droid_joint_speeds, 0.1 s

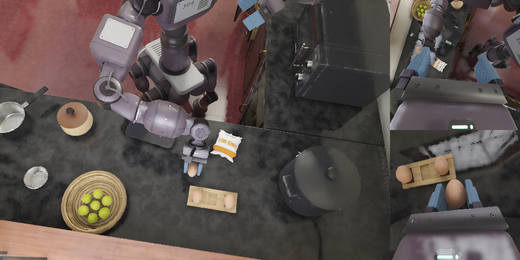R joints 69 65 -65 94 -141 81 97, 727 -381 105, 47 -47 -75, -71 -70 -1, 41. L joints 108 40 -41 89 -53 82 -42, 518 -70 556, -27 -70 -66, -83 52 -21, 94. Torso joints 210. Camera 953 -621 1157, -31 30 -90, 58 81 7

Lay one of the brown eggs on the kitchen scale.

[-0.25, 0.36, 0.06, 0.72, 0.11, 0.44, 0.62, 0.58, -0.04, 0.00, -0.01, 0.03, 0.00, -0.02, 0.00, 0.00, 0.011]
